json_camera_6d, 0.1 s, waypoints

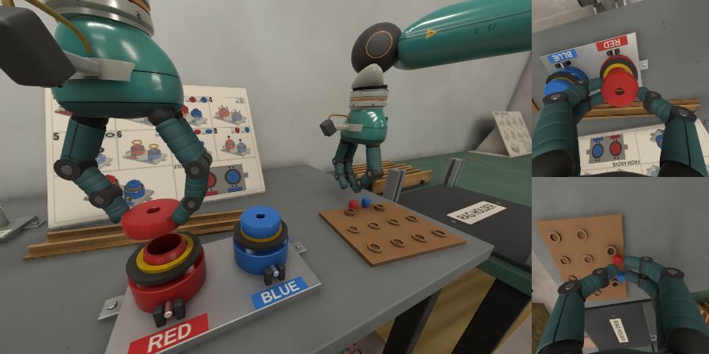R 182 15 369, 2 94 35, -23 -33 91, 7, tips 0 -11 142, 12 13 144, -12 13 144. L -117 30 182, 0 94 34, -99 4 -11, 45, tips 0 31 145, 12 -31 146, -12 -30 146. Base. Head -23 20. Camera 209, 0 -94 -34
{"right": {"position": [0.182, 0.015, 0.369], "rotation": [-0.972, 0.095, -0.213, -0.233, -0.332, 0.914], "gripper": 0.007, "thumb": [0.000, -0.011, 0.142], "index": [0.012, 0.013, 0.144], "middle": [-0.012, 0.013, 0.144]}, "left": {"position": [-0.117, 0.030, 0.182], "rotation": [0.120, 0.341, -0.932, -0.993, 0.038, -0.114], "gripper": 0.045, "thumb": [0.000, 0.031, 0.145], "index": [0.012, -0.031, 0.146], "middle": [-0.012, -0.030, 0.146]}, "base": [0.000, 0.000, 0.000], "head": [-0.408, 0.350]}

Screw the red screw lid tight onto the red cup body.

{"right": {"position": [0.182, 0.018, 0.370], "rotation": [-0.973, 0.095, -0.211, -0.231, -0.334, 0.914], "gripper": 0.020, "thumb": [0.000, -0.019, 0.145], "index": [0.012, 0.018, 0.147], "middle": [-0.012, 0.018, 0.147]}, "left": {"position": [-0.117, 0.029, 0.181], "rotation": [0.110, 0.336, -0.935, -0.994, 0.031, -0.106], "gripper": 0.030, "thumb": [0.000, -0.001, 0.134], "index": [0.012, -0.004, 0.138], "middle": [-0.012, -0.003, 0.136]}, "base": [0.000, 0.000, 0.000], "head": [-0.406, 0.350]}
